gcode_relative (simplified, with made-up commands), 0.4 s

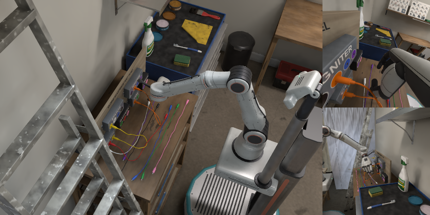R 650 -97 125, 33 -10 -94, -17 -98 5, 26, tips 23 33 155, 23 100 157, 9 62 106, -14 57 94, -30 56 84. Base. Camera 177 1174 1737, 20 -58 -79, -92 -38 5

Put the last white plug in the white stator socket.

G91 G1 X0.7 Y-1.7 Z-70.4 A0.1 B-0.2 C-0.4 S26.6
